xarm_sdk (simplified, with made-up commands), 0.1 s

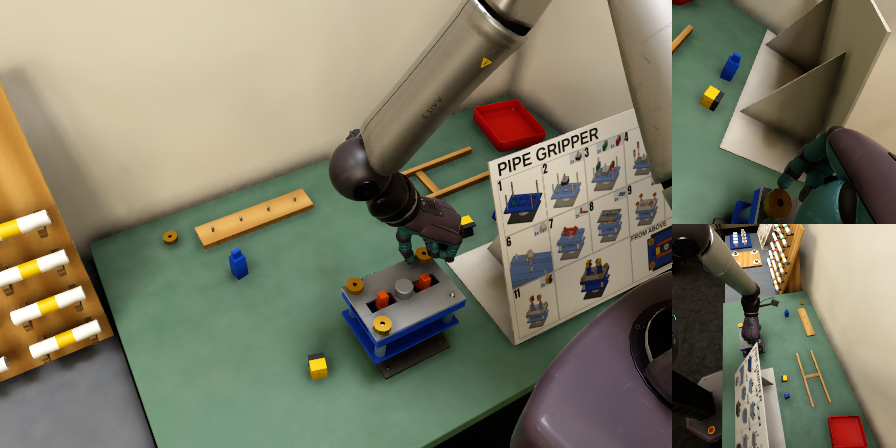R 426 -32 126, 0 0 -100, -41 -91 0, 17, tips 15 25 124, 15 69 125, 7 43 72, -10 40 64, -22 40 57. Camera 64 433 807, 53 -43 -73, -63 -78 0
arm.set_servo_cartesian([426.5, -32.3, 126.2, -179.7, -0.1, -24.5])
arm.set_gripper_position(147)
arm.move_thumb(14.8, 24.7, 124.5)
arm.move_index(15.3, 69.1, 125.2)
arm.move_middle(6.5, 43.3, 72.3)
arm.move_ring(-9.7, 40.4, 63.7)
arm.move_little(-21.7, 40.2, 57.1)

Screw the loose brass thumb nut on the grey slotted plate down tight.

arm.set_servo_cartesian([426.3, -31.6, 126.7, -180.2, 0.1, 13.0])
arm.move_thumb(14.9, 24.5, 124.5)
arm.move_index(15.2, 68.9, 125.2)
arm.move_middle(6.5, 43.3, 74.3)
arm.move_ring(-9.4, 40.1, 64.9)
arm.move_little(-21.7, 40.2, 58.7)
